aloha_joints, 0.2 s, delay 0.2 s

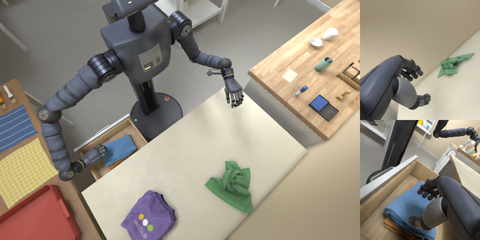R joints -23 72 -7 66 124 -96 -131, 203 -519 770, -19 26 -95, -11 95 29, 52, tips 15 13 124, 21 81 125, 4 80 125, -13 81 122, -27 83 109. L joints -1 24 10 127 -129 52 162, 521 235 986, 57 -27 -77, -70 33 -64, 46, tips 15 -16 124, 21 -77 125, 4 -78 125, -12 -78 122, -28 -80 109. Torso joints 701. Base. Camera 683 -291 1839, -29 26 -92, 63 77 2
[-0.023, 0.419, 0.181, 2.214, -2.243, 0.909, 2.836, 0.48, 0.015, -0.016, 0.124, 0.021, -0.077, 0.125, 0.004, -0.078, 0.125, -0.012, -0.078, 0.122, -0.028, -0.080, 0.109, -0.410, 1.261, -0.120, 1.147, 2.170, -1.682, -2.285, 0.55, 0.015, 0.013, 0.124, 0.021, 0.081, 0.125, 0.004, 0.080, 0.125, -0.013, 0.081, 0.122, -0.027, 0.083, 0.109, 0.701, 0.000, 0.000, 0.000]

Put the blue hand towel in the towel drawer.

[-0.023, 0.419, 0.182, 2.213, -2.242, 0.909, 2.835, 0.48, 0.015, -0.017, 0.124, 0.021, -0.077, 0.125, 0.004, -0.077, 0.125, -0.012, -0.077, 0.121, -0.027, -0.080, 0.109, -0.667, 1.351, 0.067, 1.255, 2.288, -1.615, -2.260, 0.54, 0.015, 0.013, 0.124, 0.021, 0.081, 0.125, 0.004, 0.080, 0.125, -0.013, 0.081, 0.122, -0.028, 0.083, 0.109, 0.702, 0.000, 0.000, 0.000]
